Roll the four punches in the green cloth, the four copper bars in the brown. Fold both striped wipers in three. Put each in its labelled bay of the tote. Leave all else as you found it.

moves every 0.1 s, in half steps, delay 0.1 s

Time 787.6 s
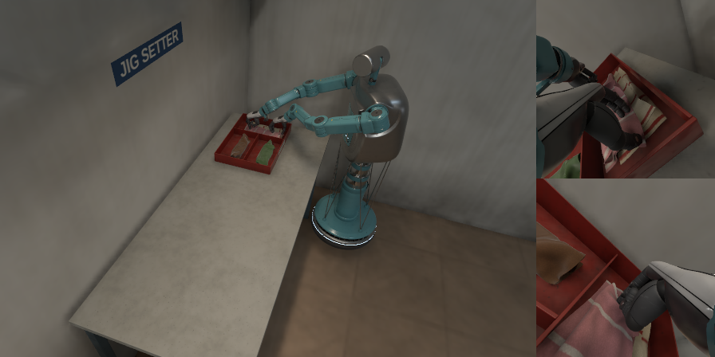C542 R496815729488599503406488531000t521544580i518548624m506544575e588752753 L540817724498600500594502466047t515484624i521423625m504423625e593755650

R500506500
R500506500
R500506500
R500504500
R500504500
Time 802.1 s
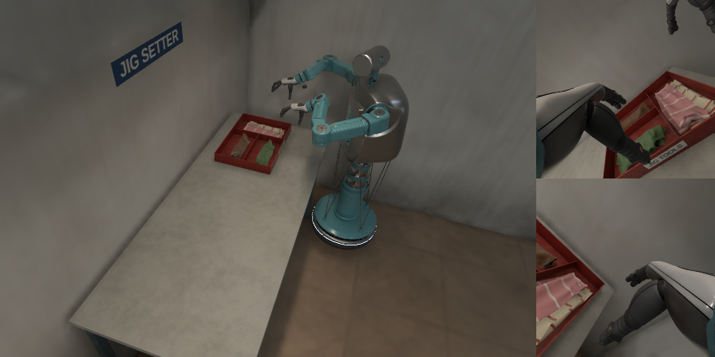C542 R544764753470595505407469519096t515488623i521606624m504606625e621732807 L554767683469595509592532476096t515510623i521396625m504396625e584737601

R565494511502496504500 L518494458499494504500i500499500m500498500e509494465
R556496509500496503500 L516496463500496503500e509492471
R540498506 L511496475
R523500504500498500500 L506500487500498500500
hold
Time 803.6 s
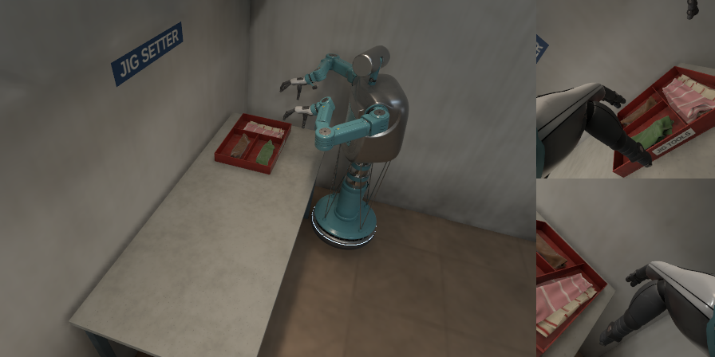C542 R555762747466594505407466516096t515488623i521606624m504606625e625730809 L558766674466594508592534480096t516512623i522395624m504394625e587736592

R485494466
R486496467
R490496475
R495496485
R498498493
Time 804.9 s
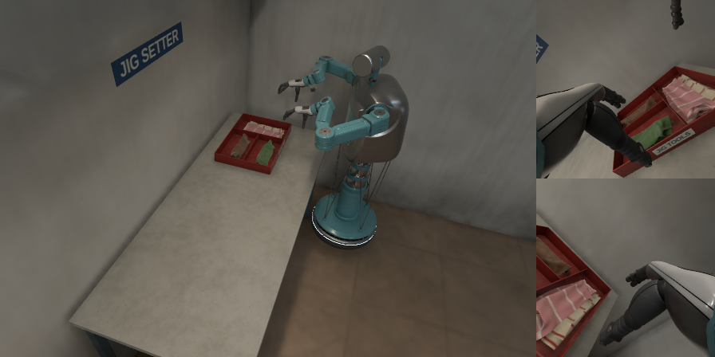C542 R551760739466594506408465516096t515488623i521606624m504606625e613732802 L558766674466594508592534480096t516512623i522395624m504394625e587736592

done
